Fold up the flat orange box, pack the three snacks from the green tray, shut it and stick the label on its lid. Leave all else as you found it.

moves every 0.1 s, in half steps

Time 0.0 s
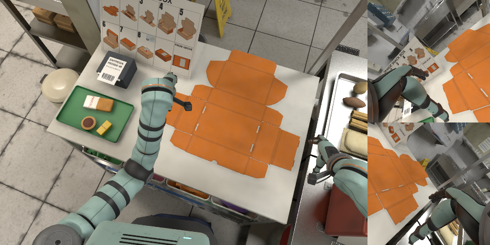C568 R592696302500600500511500599081t513490603i518589604m503589605e604629210 L486688351500600500489500401081t513510603i518411604m503411605e460704293

R498496498 L498496498
R498490498 L498490496e491494505
R498478496e500482500 L498478496e477480511
R497462494502500500500e500466500 L498462496502500500500e463462514
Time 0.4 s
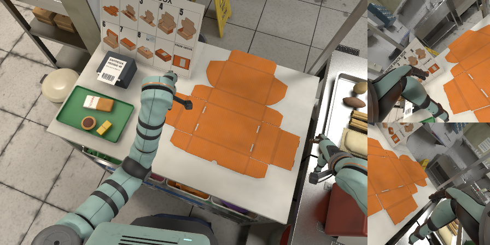C568 R592693302500600500511500599081t513490603i518589604m503589605e604627210 L486685351500600500489500401081t513510603i518411604m503411605e459702294

R497450494e502460500 L495450494e457448515
R498444496e504460500 L495442494e458438517
R498450498e508468501 L496450496e458440517
R498458500e512474503 L498460498e455446513
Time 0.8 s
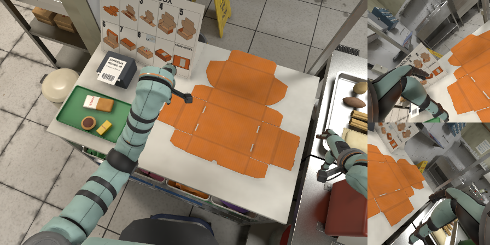C568 R592683302500600501511499599081t513490603i518589604m503589605e604618209 L486675351499600501489501401081t513510603i518411604m503411605e451690297

R498460500e512474503 L498460500e455442513
R498458498e510472501 L496456500e453438513
R498458498e510474501 L496458496e453438513
R498458498e510476503 L496460496e455436511
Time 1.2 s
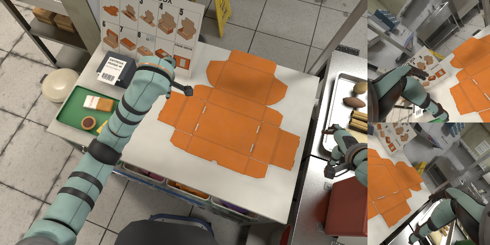C568 R592674302500600501511499599081t513490603i518589604m503589605e606611209 L486667351499600501489501401081t513510603i518411604m503411605e441676299

R498460498e512478503 L496462498e453430511
R498468498e515480504 L498468498e449430510
R498482498e511490507 L498482498498500498500e464452506
R498494498e505500506
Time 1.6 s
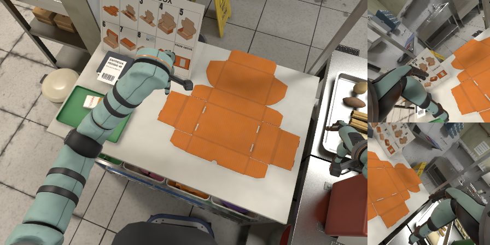C568 R592668302500600501511499599081t513490603i518589604m503589605e608606209 L486661351500600500489500401081t513510603i518411604m503411605e431663301

Re500504504
L498496500
hold
hold
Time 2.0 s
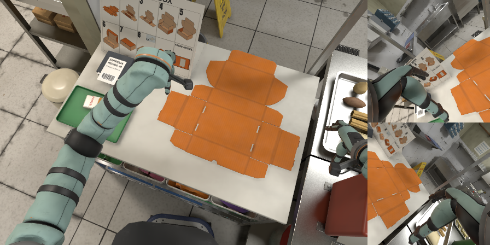C568 R592668302500600501511499599081t513490603i518589604m503589605e608607209 L486661351500600500489500401081t513510603i518411604m503411605e431663301

B500502495
B498509482
B497518464
R491492495500500498500 B497525450
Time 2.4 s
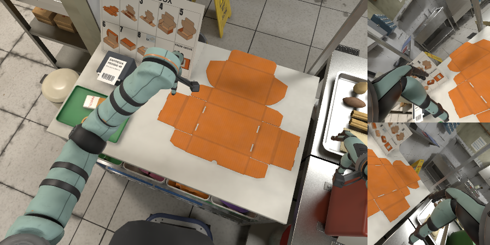C568 R594669296500600501517500599081t513490603i518589604m503589605e604606202 L491661351499600500483499401081t513510603i518411604m503411605e432663304

B497529443
B496529444
B496524452
B497517467
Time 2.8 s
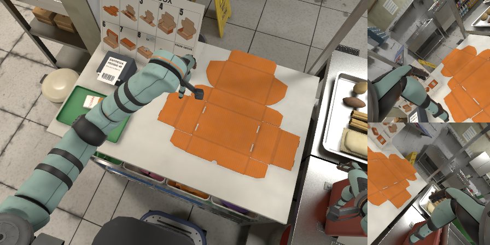C568 R591668275501600500534499594081t513490603i518589604m503589605e588607182 L499661347500600500466500406081t513510603i518411604m503411605e435663311

B499508485
hold
hold
hold
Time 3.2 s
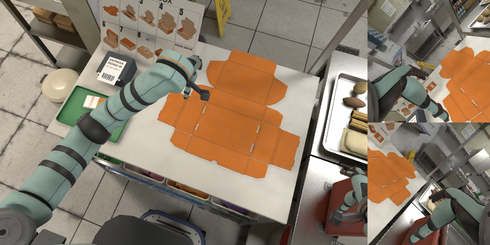C568 R593669273500600500535500594081t513490603i518589604m503589605e585607179 L502661347500600500465499406081t513510603i518411604m503411605e436663312

R492494497500500500500
hold
hold
R497496499
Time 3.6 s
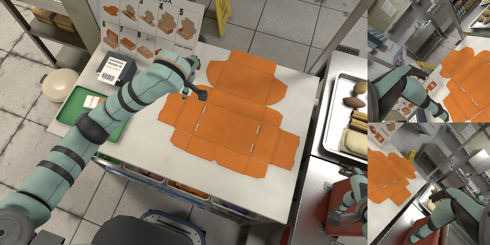C568 R592668273500600500535500594081t513490603i518589604m503589605e585607179 L501661347500600500465500406081t513510603i518411604m503411605e436663312

hold
hold
E499502
E490515
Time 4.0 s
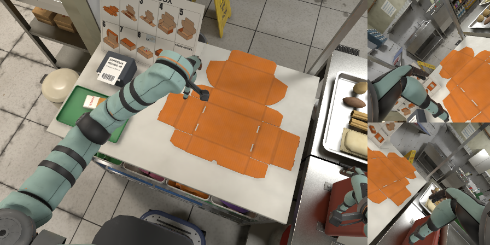C568 R592668273500600500535500594081t513490603i518589604m503589605e585607179 L501661347500600500465500406081t513510603i518411604m503411605e436663312

E478534
E471545
E476538
hold
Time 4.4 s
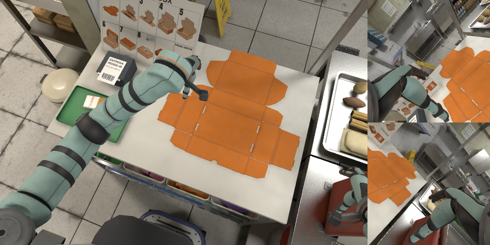C568 R592668273500600500535500594081t513490603i518589604m503589605e585607179 L501661347500600500465500406081t513510603i518411604m503411605e436663312

hold
hold
hold
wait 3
Lt509494502i500496498m500498500
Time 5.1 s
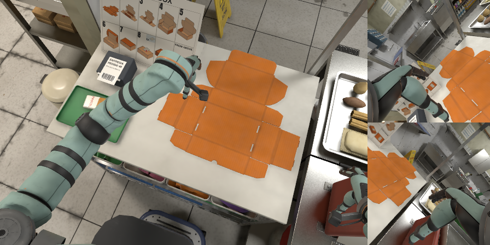C568 R592668273500600500535500594081t513490603i518589604m503589605e585607179 L501661347500600500465500406081t513510603i518411604m503411605e436663312

Lt536473499i502487494m500491498
Lt550447486i503476485m500478494
Lt538428469i504474481m500471487
Lt501427460i503481483m500476487
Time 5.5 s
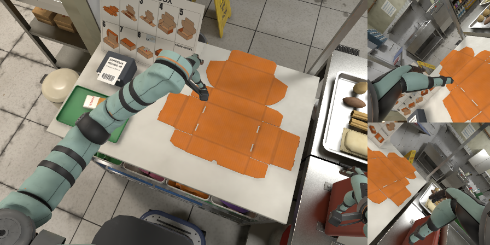C568 R592668273500600500535500594081t513490603i518589604m503589605e585607179 L501661347500600500465500406061t565463592i520391593m503389600e436663312

Lt485452472m500486490
Lt486478486i501496496m500493494
Lt494495498i499502502m500498499
Lt495507505i493525517m500522512
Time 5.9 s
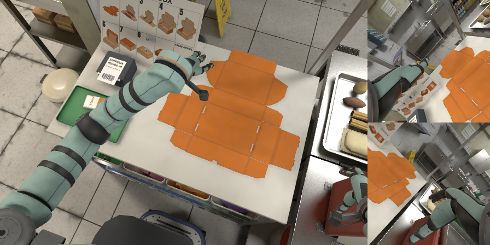C568 R592668273500600500535500594081t513490603i518589604m503589605e585607179 L501661347500600500465500406026t552417565i522383586m503374589e436663312

Lt490519510i492554523m500567510
Lt482531507i495563515m501583478
Lt473537497i499549504m502560462
Lt479528494i500525498
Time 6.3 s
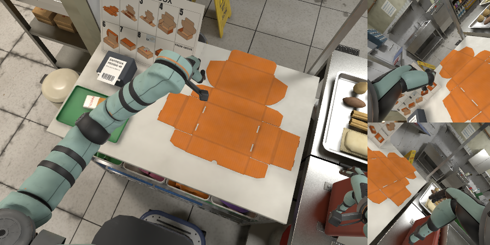C568 R592668273500600500535500594081t513490603i518589604m503589605e585607179 L501661347500600500465500406000t533444573i514448608m504459578e436663312

Lt486516494i500509498
Lt495506498m500502494
Lt498502499i500503499m500501496
Rt509506502i500504498m500502500 Lt499502499i500503499m500500497
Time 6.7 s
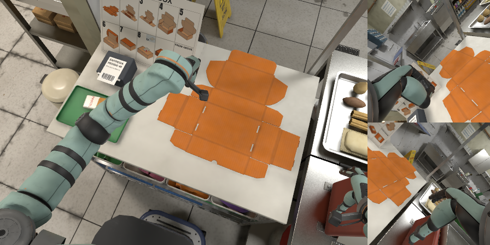C568 R592668273500600500535500594081t513490603i518589604m503589605e585607179 L501661347500600500465500406000t520461568i514457606m505464564e436663312

Rt536527499i501513494m500509498 Lt498502499i500503499
Rt550553486i503524485m500522494
Rt538572469i504526481m500529487
Rt501573460i504520483m500524487
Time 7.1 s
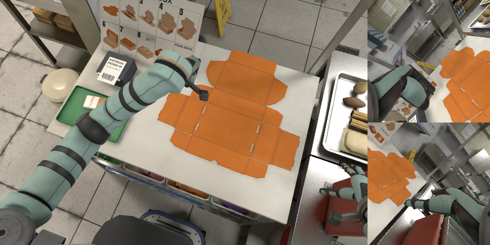C568 R592668273500600500535500594061t565537592i520609593m503611600e585607179 L501661347500600500465500406000t518462567i514459605m505463562e436663312

Ri502511489m500514490
Rt488521487i501503497m500507494
Rt494504498i498494506m500502499
Rt496492507i493472520m500478512
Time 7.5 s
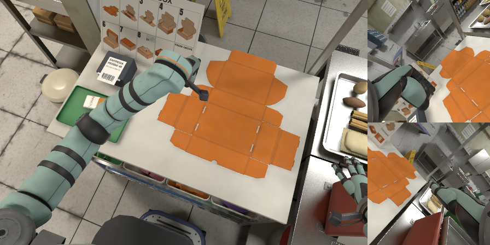C568 R592668273500600500535500594026t552583565i522617585m503626589e585607179 L501661347500600500465500406000t518463567i514459605m505463562e436663312

Rt490480510i492445523m500433510
Rt481469507i495438515m502417478
Rt472463496i498452503m502440462
Rt478472493
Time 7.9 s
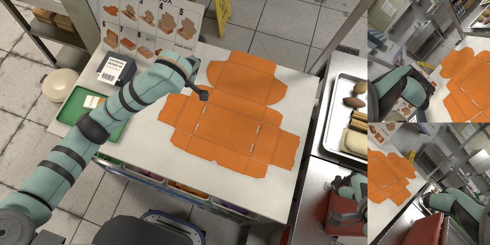C568 R592668273500600500535500594000t532555574i514554608m504541578e585607179 L501661347500600500465500406000t518463567i514459605m505463562e436663312

Rt488484495
Rt495494499i500496499m500498494
R496498500t497497499i501495499m500499496 L496500497
R480524517506494499500m500500497 L495534491504510495500
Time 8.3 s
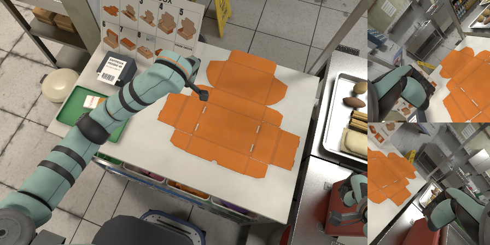C568 R592668274500600500535500594000t519539569i514543606m505536564e586607179 L501661347500600500465500406000t518463567i514459605m505463562e436663312

R460556539511488499500 L494576485511524492500
R449572554514486497500 L494598480514530488500
R448574556516484496500 L494604480514532488500
R447574555516484496500 L494604480514532488500
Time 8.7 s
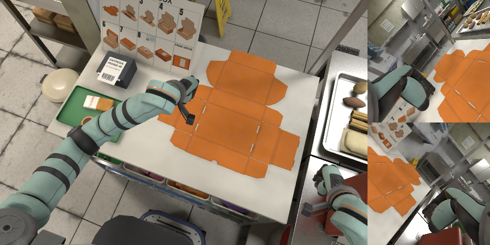C568 R583683284501600510525491596000t518537568i515540605m505537562e595630186 L501681343508599509447512416000t518463567i514459605m505463562e423679307

R447574555514484497500 L493602479513532486500
R447574555516484496500 L492602477513532486500
R447574555516484496500 L493604479514532488500
R446574553517484498500 L493604481514532488500
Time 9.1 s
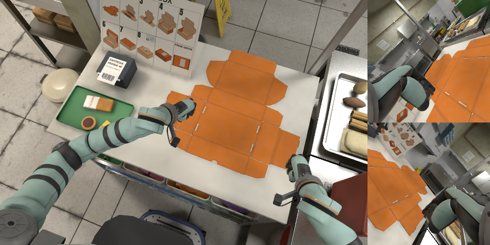C568 R573698296501598519514481597000t518537568i515540605m505537562e595655196 L501701340518597515432523430000t518463567i514459605m505463562e408692299

R449576554517484498500 L493604483511530487500
R450576555516484496500 L495606487509522491500
R451578553514486497500 L496602493504512495500
R463586537512490498500 L496568497501504497500
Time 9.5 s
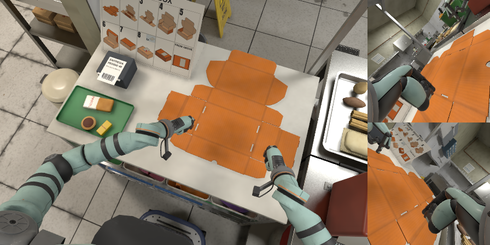C568 R561717310499595531501469595000t518537568i515540605m505537562e588676205 L500727337527594519422533447000t518463567i514459605m505463562e400698292

R480592517508494498500 L497524499
R491564505
R496524497
hold
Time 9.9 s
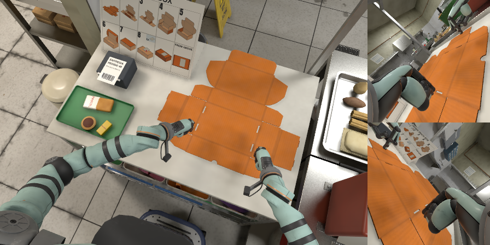C568 R559731313499594534499466594000t518537568i515540605m505537562e582685206 L500731337528594519422534447000t518463567i514459605m505463562e400699291

R499498498 L497498499
hold
hold
R499496498 L497496499
R499494498 L496494497
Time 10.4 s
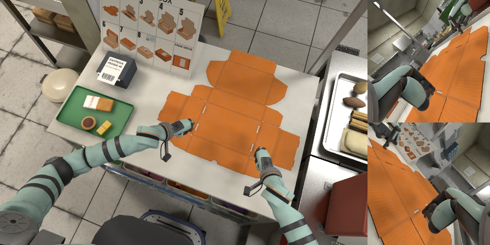C568 R559731312499594534499466594000t518537568i515540605m505537562e582685206 L500731337528594519422534447000t518463567i514459605m505463562e400699291

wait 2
R497496499
hold
R498500501 L498500501
R498510505 L499510507
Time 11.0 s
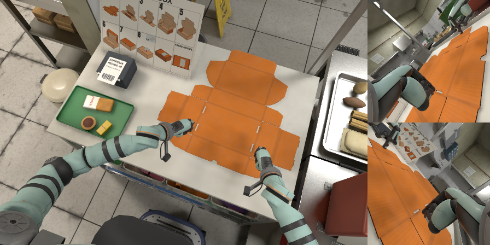C568 R559731313499594534499466594000t518537568i515540605m505537562e582685206 L500731337528594519422534447000t518463567i514459605m505463562e400699291

R498518510 L499518512
R498520514 L500522513
R499516512 L499518512
R500508504
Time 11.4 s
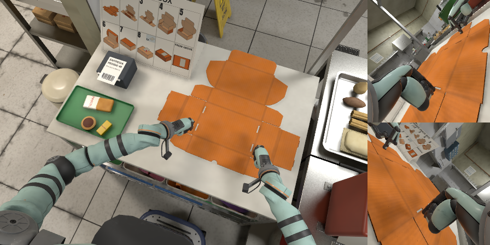C568 R559736316499594534499466594000t518537568i515540605m505537562e580688209 L500736340528594519422534447000t518463567i514459605m505463562e402698291

hold
L499496498
hold
hold
R497498499
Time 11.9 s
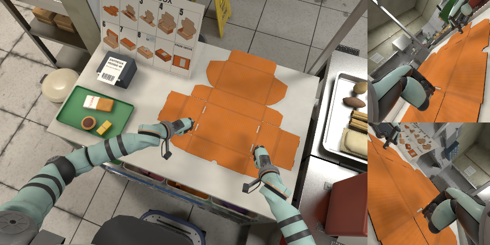C568 R559736316499594534499466594000t518537568i515540605m505537562e580688209 L500736340528594519422534447000t518463567i514459605m505463562e402698291

R497500499 L497500499
R499504498 L499506498
R498508496 L498508496
R496508497 L498508496
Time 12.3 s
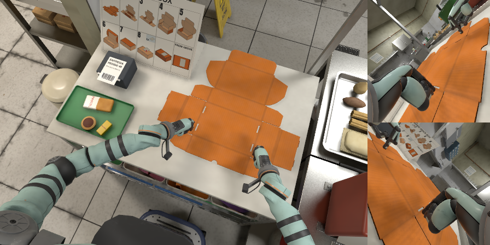C568 R559737316499594534499466594000t518537568i515540605m505537562e579689209 L500737340528594519422534447000t518463567i514459605m505463562e402699291

R497508499 L497508499
R497508499 L497508499
R499508498 L497508499
R499506498 L499508498
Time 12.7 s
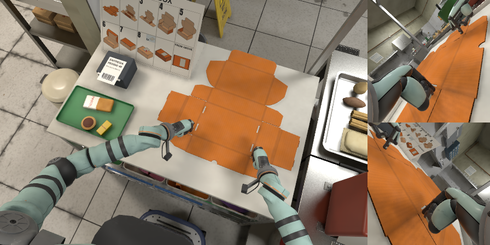C568 R559740316499594534499466594000t518537568i515540605m505537562e578690209 L500740340528594519422534447000t518463567i514459605m505463562e402699290

R499506498 L499508498
R499508498 L497508499
R497508499 L497508499
R497496499 L499496498
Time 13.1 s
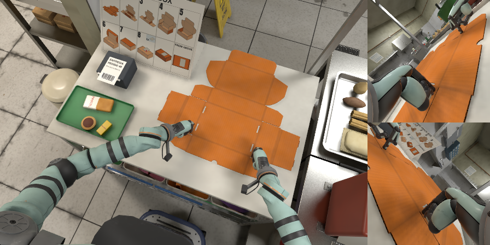C568 R559741315499594535499465594000t518537568i515540605m505537562e577690209 L500742340528594519422534447000t518463567i514459605m505463562e403700290

Li500501500
hold
hold
hold
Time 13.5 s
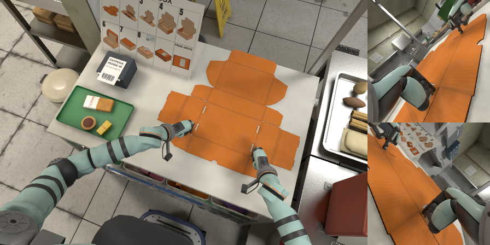C568 R559741316499594534499466594000t518537568i515540604m505537562e578690209 L501742340528594519422534447000t518463567i515460604m505463562e403700290

hold
R497504499i499501500 L497502499
R497512499 L497508499
L499508498
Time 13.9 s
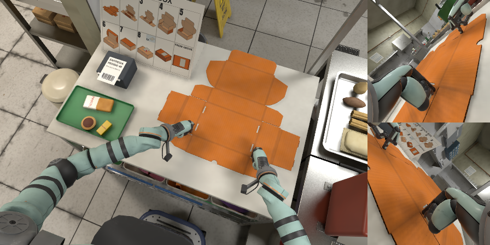C568 R559741316499594535499465594000t518537568i515539604m505537562e577691209 L500742340528594519422534447000t518463567i514460604m505463562e403700290

R497510495i499502501 L498508496
R489510483i499502501 L489508483
R479510468 L481506467i500501500
R472510460i500497499 L475506457
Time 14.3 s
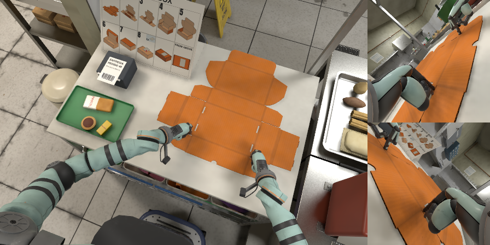C568 R557742312499594535499465594000t518537568i513548607m505537562e576692206 L498742336529594519422534447000t518463567i514455606m505463562e400701287

R471508457i501495499 L473506453
R471508457i501492498 L473506453
R472508458i501490497 L474506455i501506498
R473508458i502489497 L475506457
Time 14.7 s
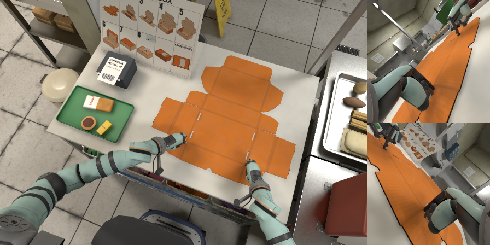C568 R552742305500593536499464593000t518537568i513550607m505537562e574695197 L493742328529594520422535447000t518463567i514455606m505463562e394705279

R473508458i502487496 L475506457i501508497
R473508458i502486496 L475506457i502510497
R473508458i502485495 L475506457i502511496
R475508457i502485495 L475506457
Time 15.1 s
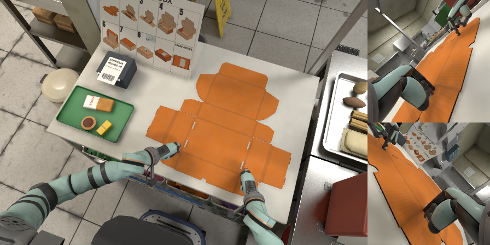C568 R547742296499593536499464593000t518537568i513548607m505537562e571697189 L488742319529594520422535447000t518463567i514456606m505463562e388707272

R477508460 L474506459i501508497
R486510473i502486495 L483506475
Li501508497
Ri503485495 Li501508497
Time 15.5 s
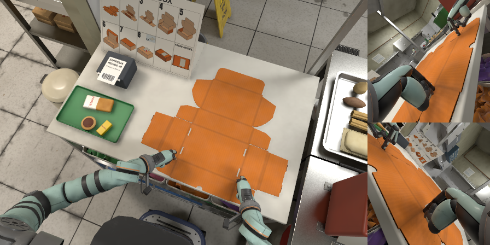C568 R543742290499593536499464593000t518537568i513546606m505537562e569697184 L484742312529594520422535447000t518463567i514457605m505463562e384708267

hold
R499506498i503484494 L497504499
R496490497i501483493 L496488497i502509497
R503476501 L497472504
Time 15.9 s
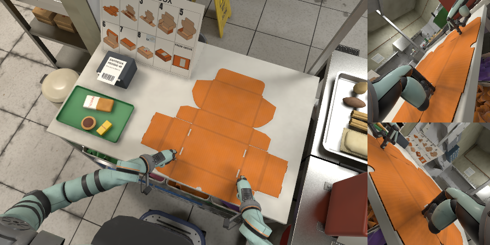C568 R543741290499594535499465594000t518537568i515535603m505537562e569697184 L484741312528594519422534447000t518463567i515463604m505463562e384708267

R526474529497504499500i501496498e526482532 L501472540i500502499
R555486557497510499500t500501500i499504502e529484555 L502486578i499498501
R567494571497512499500i499506502 L502496598498502501500i499497501
R567496573498512501500i499505502 L501496601i499497501
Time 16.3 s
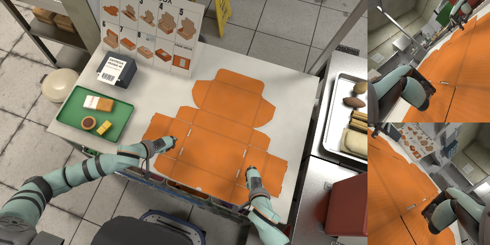C568 R553738300502594533504467594000t518537568i515537603m505537562e574694194 L485738326528594518422533448000t518463567i515463603m505463562e386702280

R567494571498512501500 L500494599i500497501
R565494568497512499500 L501494597501500502500
R564494566499512498500 L500494595499500503500
R564494566499512498500 L499496593
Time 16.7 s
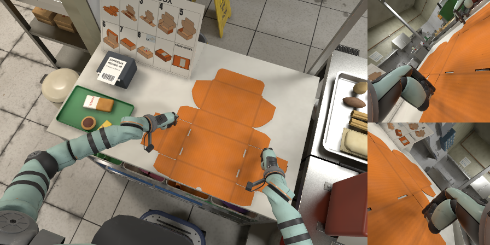C568 R568738316504595531513469594000t518537568i515540605m505537562e577691208 L485738349527595517421532448000t518463567i515460604m505463562e391692296

R560496563499512498500 L502498589
R554502555499510498500 L500500579
R528516533500506500500 L499512546501500502500
R506524508 L500522513
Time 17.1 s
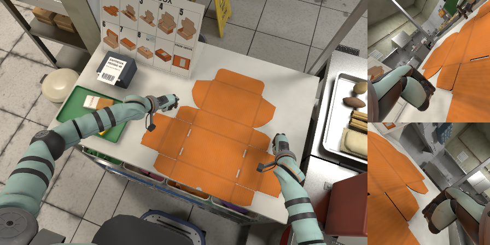C568 R579740328506595530519470593000t518537568i515540605m505537562e576688221 L486740365526595517421531448000t518463567i515460604m505463562e398682306

R490520498 L504518495
R484508499 L509508491
R485502501499498498500 L511500490
R487498505500496500500 L512496494i500501500
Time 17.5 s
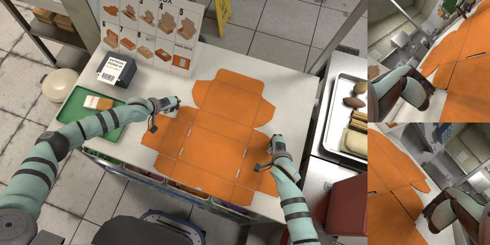C568 R577742328506595530519469593000t518537568i515541605m505537562e574690222 L487742364526595517421531448000t518463567i515460604m505463562e401683305

R491492505500492500500 L508488498i499499500
R492484502500488500500 L506482495i499497501
R489478501500488500500 L505478493i499496501
R487476500501488502500 L507478492i499497501
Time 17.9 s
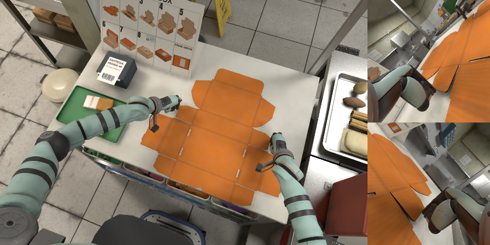C568 R577740329505595530512469594000t518537568i515539604m505537562e577687222 L488740364525595517421531448000t518463567i515464603m505463562e400683305

R485474501501484502500i500501500 L511474490
R482474505501482502500 L515474490i499495502
R477474508499480503500 L521474489
R473474509499478503500 L525474487i499493502
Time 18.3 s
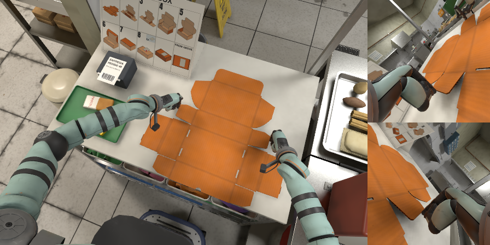C568 R576735329502595531503469595000t518537568i515537604m505537562e582679224 L489735364525595518421531448000t518463568i516466602m505463562e400682306

R467480510501476502500i499506502 L530480484
R461486511501478502500 L535486481i498490504
R450492517499484503500i499507502 L549492477i498489504
R437502522 L560502473i498488504
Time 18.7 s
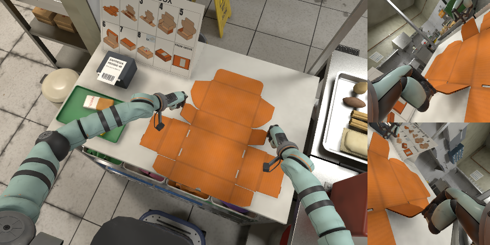C568 R570727332497595532488468594000t518537568i515537603m505537562e586670229 L495727361526595519421532448000t518464568i516466602m505463562e403682306

R430514525496496502500i499505502 L565518473i498488504
R435534527i499505502 L565534477i498488504
R443550530i499504501 L561548486i498489503
R456562532 L554558495i498492502
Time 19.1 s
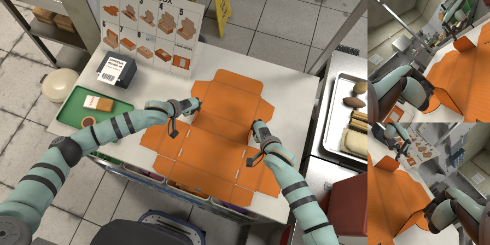C568 R555725335495594533486466593000t518537568i514546606m505537562e580676233 L508726353528594518421533449000t518463567i514452607m505463562e413685304

R469572527 L544564502i499498500
R466546522i500499500 L542544494i500502500
R471532504 L521532484i500503499
R477522491i500499500 L508522480i500502499
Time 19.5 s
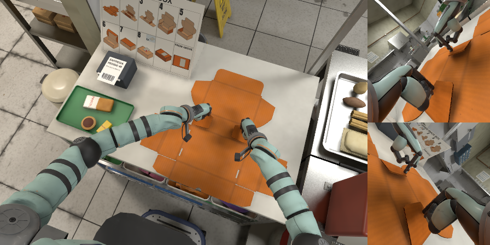C568 R549739341495595530486470594000t518537568i514542605m505537562e573684237 L517739354526595517420531448000t518463567i513453606m505463562e422689301

R486512491 L499510485i500503499
R494508497i500497499
Li500504499
hold
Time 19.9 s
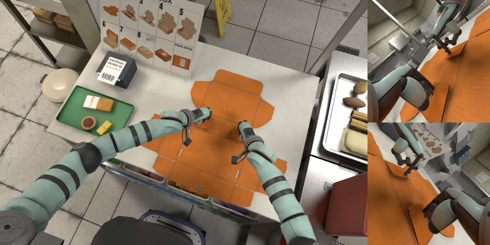C568 R548739340496595531486468594000t518537568i514544606m505537562e571685237 L517740352526595518421532448000t518463567i514455606m505463562e424689300

R500504500 L499500503i500504499
R504480498i501496499 L493478504i500503499
R507452496498504501500 L488450504i500503499
R510436493500506500500i501496499e527474491 L485434501i500501500
